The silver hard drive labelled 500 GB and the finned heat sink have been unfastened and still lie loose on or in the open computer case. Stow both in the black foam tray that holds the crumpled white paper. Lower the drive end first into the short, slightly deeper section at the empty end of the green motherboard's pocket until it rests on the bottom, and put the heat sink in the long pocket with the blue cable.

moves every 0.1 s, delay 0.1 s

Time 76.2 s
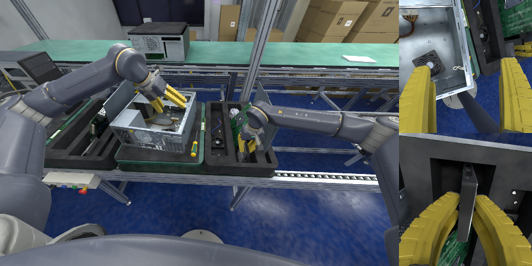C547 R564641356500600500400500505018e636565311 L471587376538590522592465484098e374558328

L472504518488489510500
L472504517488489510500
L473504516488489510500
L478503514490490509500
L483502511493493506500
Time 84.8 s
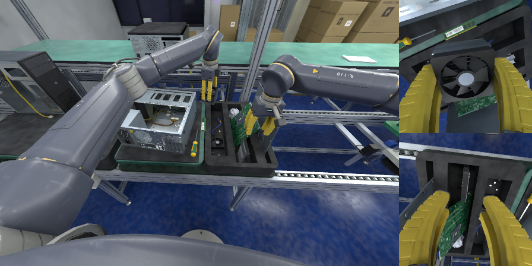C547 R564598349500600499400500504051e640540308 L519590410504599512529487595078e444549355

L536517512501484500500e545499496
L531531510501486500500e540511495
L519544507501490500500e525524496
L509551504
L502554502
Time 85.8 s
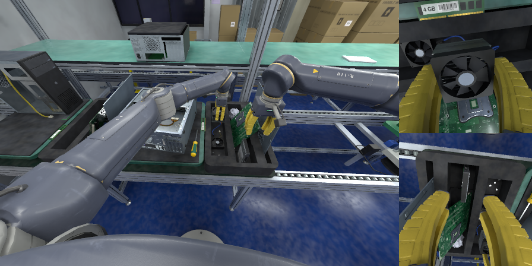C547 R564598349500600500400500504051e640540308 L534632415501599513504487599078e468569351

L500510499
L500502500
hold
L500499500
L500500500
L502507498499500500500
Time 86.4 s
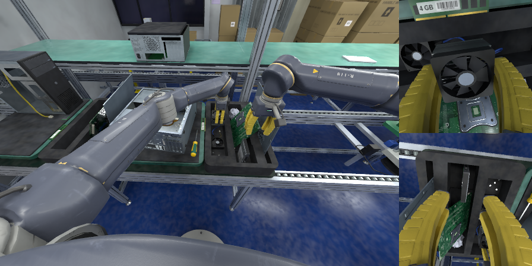C547 R564598349500600500400500504051e640540308 L534635415501599514504486599078e468570351

L503516496498501500500
L503524496
L501528498
L500530500
L500530500
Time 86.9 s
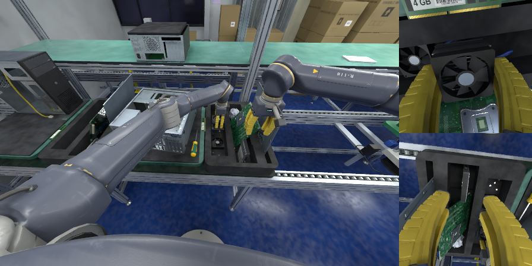C547 R564598349500600500400500504051e640540308 L535646414501599511505489599078e471575349

L500523500
L500517499
L500512500
L500511500
L500510500
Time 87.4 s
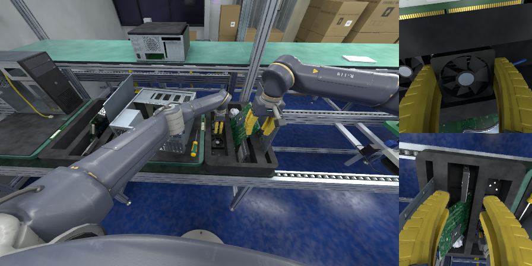C547 R564598349500600500400500504051e640540308 L535657414501599512505488599078e475582346

L500509500
L500509500
hold
hold
hold
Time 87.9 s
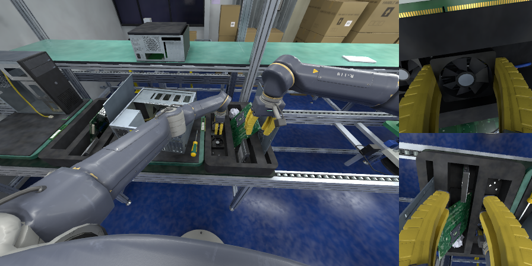C547 R564598349500600500400500504051e640540308 L535659414502599512505488599078e477583345

hold
L500499500500500500500
hold
hold
hold
L500500500500500500517
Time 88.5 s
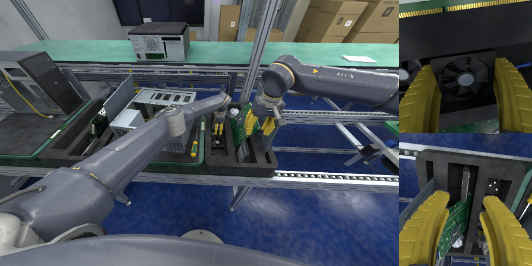C547 R564598349500600500400500504051e640540308 L535659414501599512506488599078e476583345

hold
hold
hold
hold
hold
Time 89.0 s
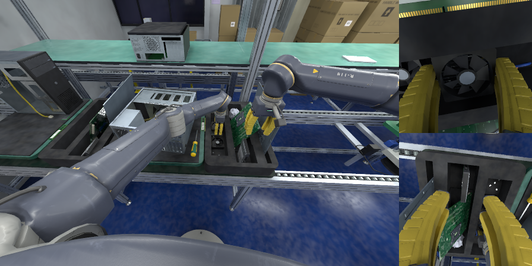C547 R564598349500600500400500504051e640540308 L535659414502599512506488599090e476583345

L500499500
L499491500
L499480500
L499467500
L499457498
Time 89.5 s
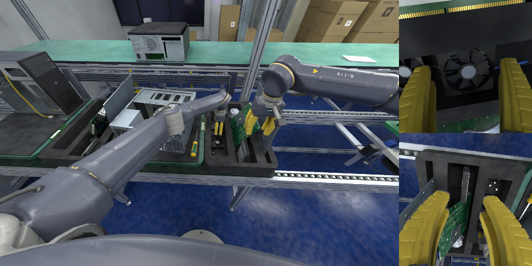C547 R564598349500600500400500504051e640540308 L535655414501599512505488599097e474581346

L498452495
L497452490
L496453487
L495453486
L495455486
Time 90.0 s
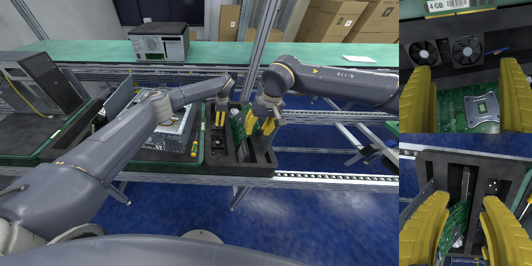C547 R564598349500600500400500504051e640540308 L534631410502599513506487599097e463569352

L496461487
L497471490
L499480493
L499490497
L500497499
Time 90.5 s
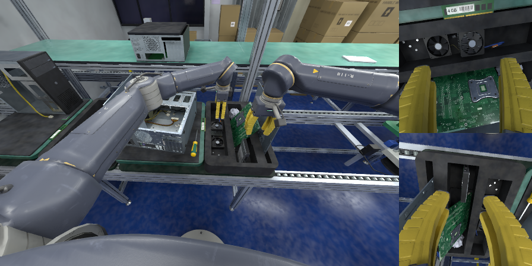C547 R564598349500600499400500504051e640540308 L532613404502599512506488599097e456558354

hold
hold
hold
hold
hold
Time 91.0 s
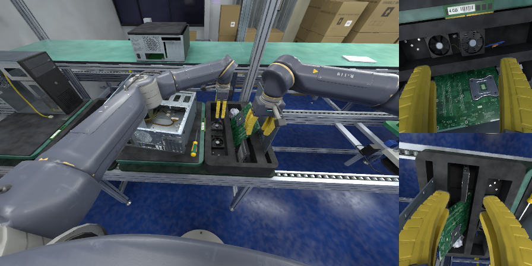C547 R564598349500600500400500504051e640540308 L532612404501599512506488599097e456557354

hold
hold
hold
hold
hold
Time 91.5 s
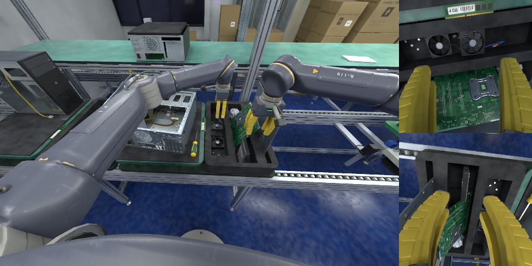C547 R564598349500600500400500504051e640540308 L532612404501599512506488599097e456557354

done
